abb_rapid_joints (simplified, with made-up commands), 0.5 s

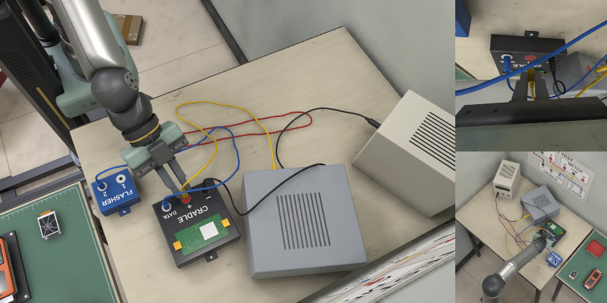R joints 76 8 -11 115 36 16 -42, 108 -561 78, 18 -68 -71, 97 25 0, 11. Torso joints 278. Base. Camera 80 -816 757, 19 38 -90, 91 -42 1
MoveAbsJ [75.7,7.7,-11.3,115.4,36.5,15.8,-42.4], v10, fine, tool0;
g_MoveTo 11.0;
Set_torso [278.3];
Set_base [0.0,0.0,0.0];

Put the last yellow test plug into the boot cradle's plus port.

MoveAbsJ [78.2,8.9,-8.6,116.8,42.2,13.5,-48.3], v40, fine, tool0;
g_MoveTo 0.3;
Set_base [0.2,0.0,0.0];
